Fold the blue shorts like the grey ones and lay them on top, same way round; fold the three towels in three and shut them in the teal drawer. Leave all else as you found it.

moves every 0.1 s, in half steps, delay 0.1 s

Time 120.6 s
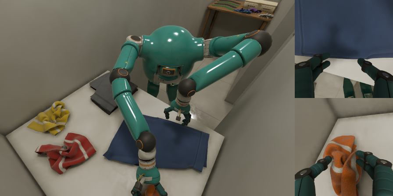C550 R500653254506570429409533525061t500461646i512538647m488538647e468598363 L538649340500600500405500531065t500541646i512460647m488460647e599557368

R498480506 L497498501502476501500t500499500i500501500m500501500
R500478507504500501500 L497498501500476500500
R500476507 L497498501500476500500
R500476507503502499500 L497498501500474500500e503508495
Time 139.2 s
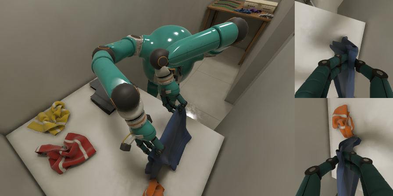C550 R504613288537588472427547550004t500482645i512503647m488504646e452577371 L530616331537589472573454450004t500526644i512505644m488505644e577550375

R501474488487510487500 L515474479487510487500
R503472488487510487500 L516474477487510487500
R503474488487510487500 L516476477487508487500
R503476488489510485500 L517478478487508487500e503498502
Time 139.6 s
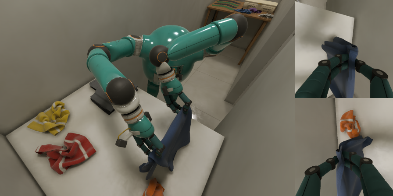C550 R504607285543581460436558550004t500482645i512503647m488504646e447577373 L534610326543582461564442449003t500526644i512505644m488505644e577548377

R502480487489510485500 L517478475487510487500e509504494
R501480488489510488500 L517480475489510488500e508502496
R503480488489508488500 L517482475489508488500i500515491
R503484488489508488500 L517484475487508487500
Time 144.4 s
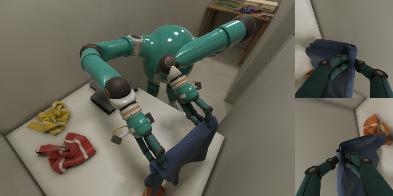C550 R506596275551553432468585542004t500482645i512502646m488504646e439579376 L547600306551553433532415457003t500526644i512506644m488506644e583549375

hold
hold
hold
hold
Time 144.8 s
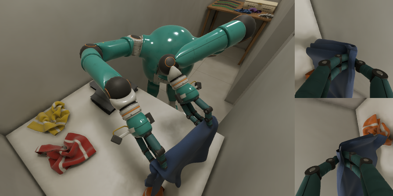C550 R506596275551553432468585542004t500482645i512502646m488504646e439579376 L547600306551553433532415457003t500526644i512506644m488506644e583549375

hold
hold
hold
hold
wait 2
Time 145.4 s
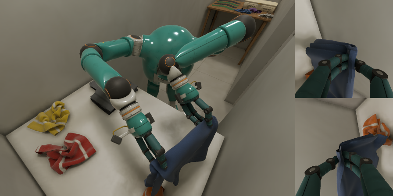C550 R506596275551553432468585542004t500482645i512502646m488504646e439579376 L547600306551553433532415457003t500526644i512506644m488506644e583549375

hold
hold
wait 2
B500500499
B499502494
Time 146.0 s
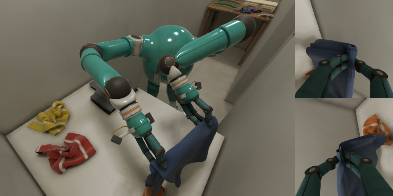C550 R506596275551553432468585542004t500482645i512502646m488504646e439579377 L547600306551553433532415457003t500526644i512506644m488506644e583549375

B497505487
L502498501 B494508478
B492511469
B491514461
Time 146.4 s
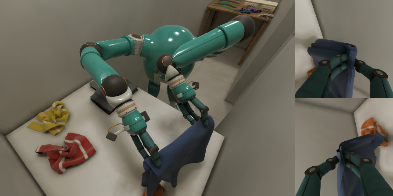C550 R499596278548553430470585544004t500482645i512502646m488504646e437579385 L542600307548553430530415456003t500526644i512506644m488506644e581549374

B489516454
B487519448
B486521442
B485523436
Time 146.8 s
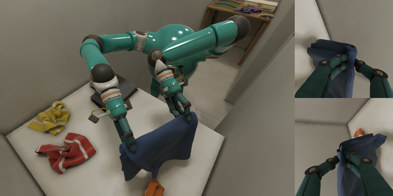C550 R481596291537553423477585548004t500482645i512502646m488504646e435579407 L527600313537553424523415452003t500526644i512506644m488506644e575549373

B485525431
B484527426
B483528423
B482529421
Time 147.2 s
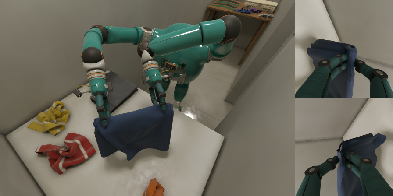C550 R457596313519553417488585552004t500482645i512502646m488504646e438579438 L507600325520553418512415448003t500526644i512506644m488506644e567549373

B482530420
B482530419
Lt500474489 B482529420
B482529421
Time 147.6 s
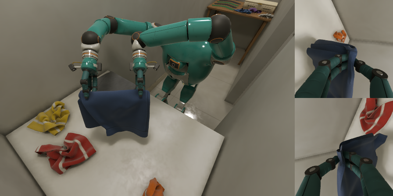C550 R437596344498553415501585553004t500482645i512503646m488504646e449579470 L488600344499553415499415447003t500525644i512506644m488505644e558549376

B483528424
B483527426
B484525430
B485523435
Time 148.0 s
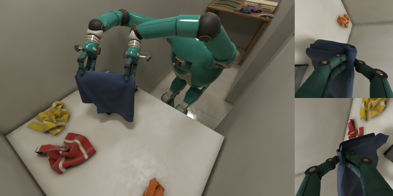C550 R426596378478553418513585551004t500482645i512503646m488504646e466579496 L475600365479553418486415448003t500525644i512505644m488505644e551549380

B486521441
B488519447
B489517453
B491514460
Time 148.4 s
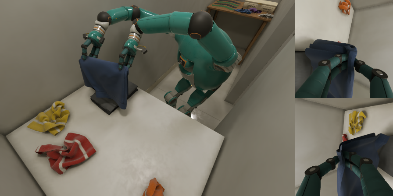C550 R422596404464553423522585548004t500482645i512503646m488504646e482579513 L469599383465553423478415452003t500525644i512505644m488505644e546549384

B492511468
B494508477
B496506485
B499503493
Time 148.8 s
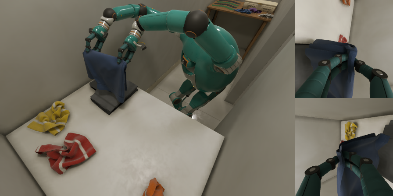C550 R422596418457553427527585546004t500482645i512503646m488504646e490579519 L467599392458553427473415454003t500525644i512505644m488505644e544549386

hold
hold
R499500502
hold
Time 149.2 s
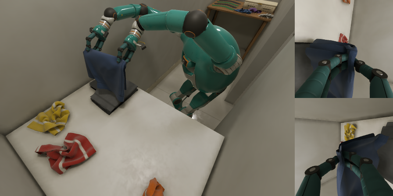C550 R422596418457553427527585546004t500482645i512503646m488504646e490579519 L466600393457553427473415454003t500525644i512505644m488505644e544549385

hold
hold
hold
hold
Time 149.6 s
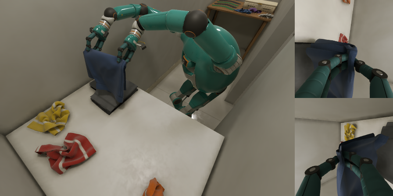C550 R422596418457553427527585546004t500482645i512503646m488504646e490579519 L466600393457553427473415454003t500525644i512505644m488505644e544549385

hold
hold
hold
hold
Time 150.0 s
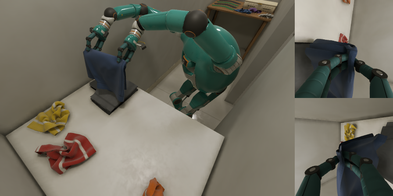C550 R422596418457553427527585546004t500482645i512503646m488504646e490579519 L466600393457553427473415454003t500525644i512505644m488505644e544549385

hold
hold
hold
hold
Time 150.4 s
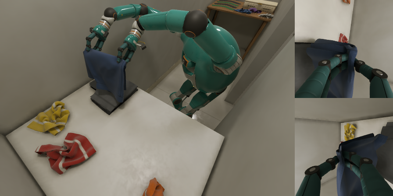C550 R422596418457553427527585546004t500482645i512503646m488504646e490579519 L466600393457553427473415454003t500525644i512505644m488505644e544549385

hold
hold
hold
hold
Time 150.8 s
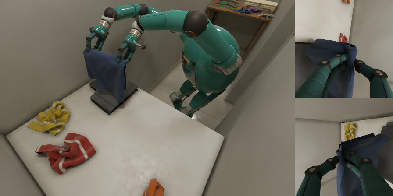C550 R422596418457553427527585546004t500482645i512503646m488504646e490579519 L466600393457553427473415454003t500525644i512505644m488505644e544549385

hold
hold
hold
hold
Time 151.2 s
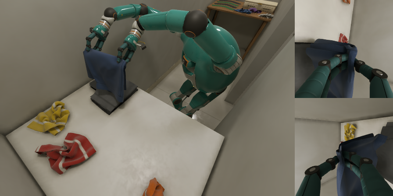C550 R422596418457553427527585546004t500482645i512503646m488504646e490579519 L466600393457553427473415454003t500525644i512505644m488505644e544549385

hold
hold
hold
hold
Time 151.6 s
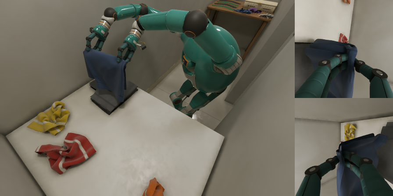C550 R422596418457553427527585546004t500482645i512503646m488504646e490579519 L466600393457553427473415454003t500525644i512505644m488505644e544549385

hold
hold
R491500496497502501500 L488500492499502502500
R481500492496502502500 L476500486496502502500
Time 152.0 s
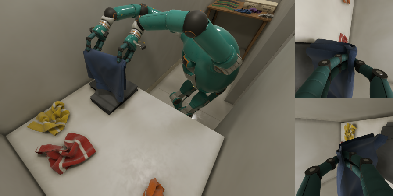C550 R421596418456552427527585545004t500482645i512503646m488504646e490579519 L465599392457553427473415455003t500525644i512505644m488505644e544549385

R476500489495502504500 L471500482495502504500
R476500489495504504500 L471500482495504504500
R476500489495504504500 L471500482495504504500
R475500487493504503500 L469500481494504505500
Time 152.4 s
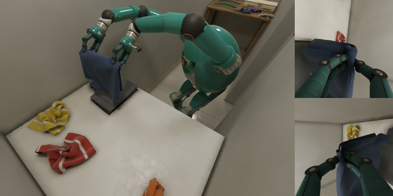C550 R416596415453549426525587541004t500482645i512503646m488504646e489581515 L459600388454549426474413458003t500525644i512505644m488505644e542552385

R475502487493504503500 L469500481494504505500
R475502487494504505500 L470500480492504504500
R476500486494504505500 L470500480492504504500e486524488
R476500486492504504500 L472502481494504505500e485524487
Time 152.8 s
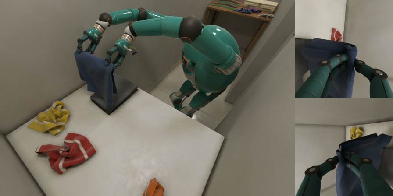C550 R410596412450544425524590536004t500482645i512503646m488504646e488584510 L452600384450544425476410464003t500525644i512505644m488505644e539555384

R479502485492504504500 L473502479494504505500
R479502485494504505500 L475500480492504504500
R480504486494504505500 L476502481492504504500
R480500486492504504500 L476502481494504505500
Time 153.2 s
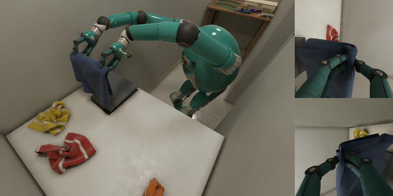C550 R405597409446538425522592531004t500482645i512503646m488504646e487587505 L446600379447538424478408469003t500525644i512505644m488505644e537559383

R481502485492504504500 L479502481494504505500
R484502484492504504500 L481502482494504505500
R486502485494504505500 L484502482494504505500
R486502485494504505500 L485504483492502504500
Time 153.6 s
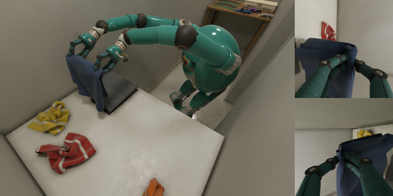C550 R401597406443532424519595526004t500482645i512503646m488504646e487589501 L441601375443533425480406473003t500525644i512505644m488505644e536561382

R487510484495502504500 L487508484495502504500
R489516485496500502500 L487514487496502502500
R490522486 L490520486496500502500
R491526489497500501500 L491526489498500503500
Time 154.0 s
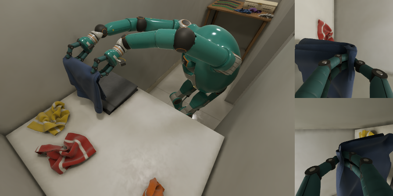C550 R398601402442529424518596523004t500482645i512502646m488504646e487593495 L439604372442529424482404477003t500525644i512505644m488505644e535564381

R492526490496500502500 L492528490498500503500
R494526491 L494524491
R496514495 L496514495
L500504500499500502500
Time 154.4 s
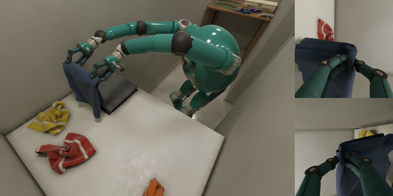C550 R397606400442528423517596522004t500482645i512502646m488504646e487597493 L437609370442528424483404478003t500525644i512505644m488505644e533567381

hold
hold
hold
hold
L501498498
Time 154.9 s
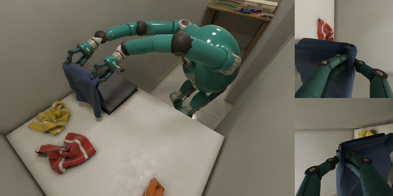C550 R397606400442528423517596522004t500482645i512502646m488504646e487597493 L437609370442527423484404478003t500525644i512505644m488505644e533567381

hold
hold
hold
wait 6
R506500509 L506500509501500498500
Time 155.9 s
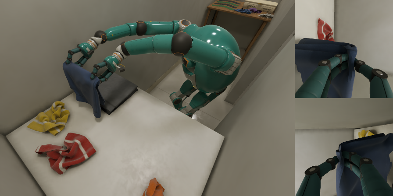C550 R397605400442528423517596522004t500482645i512502646m488504646e487597493 L437609370442527423484404478003t500525644i512505644m488505644e533567381

R513500516501500498500 L513502516
R517500521 L517502521501500498500
R517502521503500499500 L518502520502500497500
R517506521504500498500 L517504521502500497500
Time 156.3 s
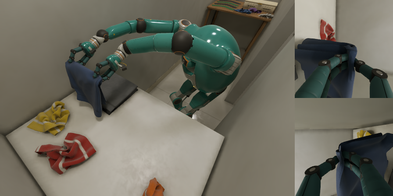C550 R400606405442529424518596524004t500482645i512502646m488504646e487594501 L440610374442530424482405476003t500525644i512505644m488505644e534565381

R518508520502500497500 L517508521504500498500
R515514520503500495500 L515514520505500496500
R514518519505500496500 L515518517505500496500
R515520517505498496500 L514522519505500496500
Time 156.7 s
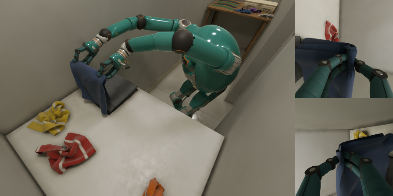C550 R403609409442534425520594527004t500482645i512502646m488504646e487591507 L444613378443534425479406473003t500525644i512505644m488505644e534565381

R516522518505498496500 L514522519506500495500
R515522520506500495500 L515522520506500495500
R516522518506500495500 L516522518505500496500e500498507
R515522520506500495500e502488518 L516522518505500496500
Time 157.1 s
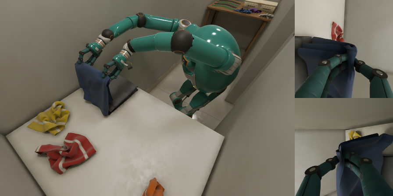C550 R407615413444539427524592531004t500482645i512502646m488504646e487590512 L447618383444539427476408469003t500525644i512505644m488505644e534565382

R515522520506500495500 L515524520506500495500
R515522520505500496500 L515524520506500495500m500516490
R515530520506500495500 L517526521506500495500
R515526520506500495500 L517524521506500495500
